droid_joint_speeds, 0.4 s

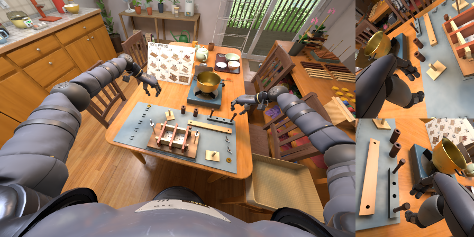R joints 53 49 -55 68 92 -57 -46, 621 -320 142, 0 1 -100, 64 77 1, 34, tips 15 22 124, 24 71 126, 6 72 126, -10 40 66, -21 39 59. L joints 78 27 -85 41 120 -73 -80, 664 204 201, 0 1 -100, -9 100 1, 30, tips 15 -24 124, 24 -69 126, 7 -69 125, -10 -40 66, -22 -39 59. Torso joints 749. Base. Camera 124 6 701, 59 5 -81, 8 -100 0

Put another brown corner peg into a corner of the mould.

[-0.02, -0.03, 0.01, -0.08, 0.02, 0.02, -0.07, 0.64, 0.000, 0.000, 0.000, 0.000, 0.000, 0.000, 0.000, 0.000, 0.000, 0.000, 0.000, 0.000, 0.000, 0.000, 0.000, 0.00, -0.01, 0.00, -0.01, 0.00, 0.00, 0.00, 0.69, 0.000, 0.000, 0.000, 0.000, 0.000, 0.000, 0.000, 0.000, 0.000, 0.000, 0.000, 0.000, 0.000, 0.000, 0.000, 0.000, 0.000, 0.000, 0.000]
